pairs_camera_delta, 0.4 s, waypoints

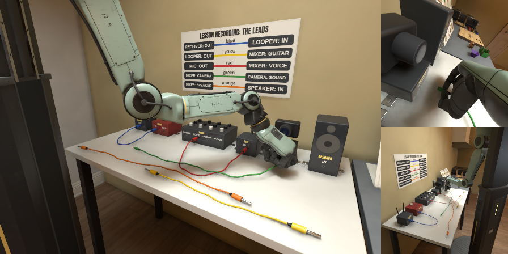R 315 140 724, 8 86 50, 77 26 -58, 0, tips 22 44 128, 25 67 131, 8 54 76, -14 52 67. Base. Camera 375, -1 -96 -30

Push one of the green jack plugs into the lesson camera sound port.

position x=+8 y=-4 z=+12 rotation rx=+0.0 ry=-3.0 rz=-0.9 thumb thumb_x=+2 thumb_y=+6 thumb_z=-3 index index_x=+1 index_y=-6 index_z=-3 middle middle_x=+0 middle_y=+0 middle_z=+0 ring ring_x=+0 ring_y=+0 ring_z=+0 | base forward=+0 left=+0 turn_left=+0.0
